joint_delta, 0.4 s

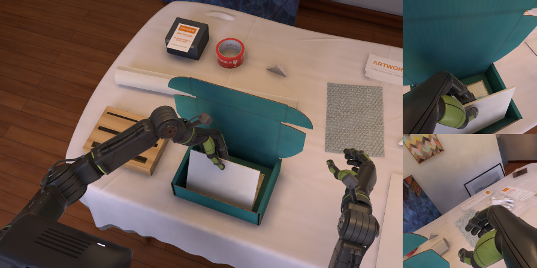R joints 21 31 9 101 43 -58 61, 601 -339 257, 57 67 -47, 76 -65 1, 34, tips 15 22 124, 21 71 125, 4 72 125, -12 73 122, -28 74 109. L joints 55 13 -51 75 59 -71 57, 550 -50 150, -36 -57 -73, -92 10 38, 0, tips 15 -37 124, 21 -52 126, 4 -51 126, -13 -49 122, -28 -49 109. Torso joints 420. Base. Camera -55 -309 1353, 47 24 -85, 36 -93 -7

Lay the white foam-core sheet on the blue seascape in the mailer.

R500500500500500500500501t500500500i500500500m500500500r500500500l500501500 L521482492456491489500510t500506500i500494500m500494500r500496500l500495500 B500500500
